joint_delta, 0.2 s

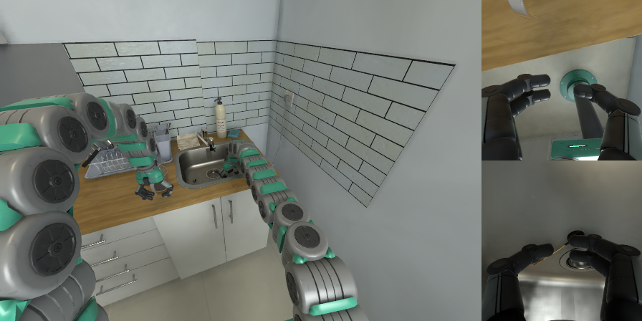R joints 4 31 -3 0 10 23 -119, 946 -139 9, 33 19 -93, -49 87 0, 20, tips 0 -19 130, 12 18 131, -12 18 131. L joints -5 9 2 22 -4 22 87, 603 183 241, 0 0 -100, -14 -99 0, 30, tips 0 25 130, 12 -23 131, -12 -23 131. Camera 35 -20 797, 78 -19 -60, -23 -97 0

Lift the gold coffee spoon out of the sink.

R503499498501502499494500t500500500i500500501m500500500 L500500500500500500500499t500500500i500500500m500500500
